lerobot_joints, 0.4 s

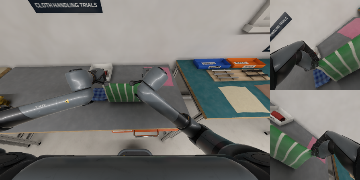R joints 23 21 -41 130 -6 -100 49, 505 -60 1057, 20 -1 -98, 98 1 20, 0, tips 17 40 124, 24 54 126, 6 54 125, -13 48 120. L joints 24 78 -41 143 22 -72 77, 507 191 1055, 22 0 -98, -98 -1 -22, 0, tips 16 -37 123, 24 -51 125, 6 -52 124, -13 -48 121. Torso joints 713. Base. Head 0 52. Camera 125 0 1460, 62 0 -79, 0 -100 0
{"right_j1.pos": 22.7, "right_j2.pos": 21.4, "right_j3.pos": -41.4, "right_j4.pos": 130.3, "right_j5.pos": -6.0, "right_j6.pos": -99.6, "right_j7.pos": 49.4, "right_grip.pos": 0, "right_thumb_x.pos": 16.5, "right_thumb_y.pos": 39.5, "right_thumb_z.pos": 124.3, "right_index_x.pos": 24.0, "right_index_y.pos": 53.5, "right_index_z.pos": 125.6, "right_middle_x.pos": 5.6, "right_middle_y.pos": 53.7, "right_middle_z.pos": 125.4, "right_ring_x.pos": -12.6, "right_ring_y.pos": 47.8, "right_ring_z.pos": 120.4, "left_j1.pos": 24.4, "left_j2.pos": 77.7, "left_j3.pos": -41.0, "left_j4.pos": 143.1, "left_j5.pos": 22.2, "left_j6.pos": -71.6, "left_j7.pos": 76.6, "left_grip.pos": 0, "left_thumb_x.pos": 16.0, "left_thumb_y.pos": -36.6, "left_thumb_z.pos": 123.1, "left_index_x.pos": 23.8, "left_index_y.pos": -50.8, "left_index_z.pos": 124.9, "left_middle_x.pos": 5.6, "left_middle_y.pos": -51.8, "left_middle_z.pos": 124.1, "left_ring_x.pos": -12.6, "left_ring_y.pos": -48.0, "left_ring_z.pos": 121.3, "t1.pos": 712.6, "forward.pos": 0.0, "left.pos": 0.0, "turn_left.pos": 0.0, "pan.pos": -0.1, "tilt.pos": 52.0}

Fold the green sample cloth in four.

{"right_j1.pos": 16.3, "right_j2.pos": 22.4, "right_j3.pos": -45.2, "right_j4.pos": 133.5, "right_j5.pos": -8.3, "right_j6.pos": -100.3, "right_j7.pos": 51.4, "right_grip.pos": 0, "right_thumb_x.pos": 18.7, "right_thumb_y.pos": 60.6, "right_thumb_z.pos": 116.4, "right_index_x.pos": 23.0, "right_index_y.pos": 40.1, "right_index_z.pos": 120.4, "right_middle_x.pos": 5.6, "right_middle_y.pos": 47.2, "right_middle_z.pos": 121.7, "right_ring_x.pos": -12.2, "right_ring_y.pos": 47.8, "right_ring_z.pos": 120.5, "left_j1.pos": 2.9, "left_j2.pos": 49.6, "left_j3.pos": -27.2, "left_j4.pos": 143.9, "left_j5.pos": 10.1, "left_j6.pos": -84.1, "left_j7.pos": 53.4, "left_grip.pos": 0, "left_thumb_x.pos": 19.0, "left_thumb_y.pos": -55.2, "left_thumb_z.pos": 116.3, "left_index_x.pos": 22.8, "left_index_y.pos": -38.8, "left_index_z.pos": 119.9, "left_middle_x.pos": 5.6, "left_middle_y.pos": -47.6, "left_middle_z.pos": 121.6, "left_ring_x.pos": -12.2, "left_ring_y.pos": -47.9, "left_ring_z.pos": 121.3, "t1.pos": 713.2, "forward.pos": 0.0, "left.pos": 0.0, "turn_left.pos": 0.0, "pan.pos": 0.0, "tilt.pos": 52.0}
